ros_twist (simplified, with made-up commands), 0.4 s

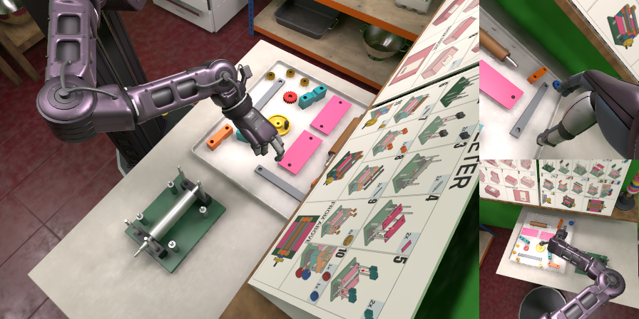R 464 -368 146, 5 -4 -100, 86 -51 6, 71, tips 13 -3 105, 20 81 106, 6 81 106, -8 33 55, -18 33 50. Base. Camera 489 -757 802, -10 47 -88, 99 13 -4

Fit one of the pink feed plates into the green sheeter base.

twist: {linear: {x: 0.177, y: 0.133, z: -0.105}, angular: {x: 0.07, y: 0.09, z: 0.00}}
gripper: {position: 0.072}
thumb: {thumb_x: 0.000, thumb_y: 0.000, thumb_z: 0.000}
index: {index_x: 0.000, index_y: 0.000, index_z: 0.000}
middle: {middle_x: 0.000, middle_y: 0.000, middle_z: 0.000}
ring: {ring_x: 0.000, ring_y: 0.000, ring_z: 0.000}
little: {little_x: 0.000, little_y: 0.000, little_z: 0.000}
cmd_vel: {linear: {x: 0.000, y: 0.000}, angular: {z: 0.000}}
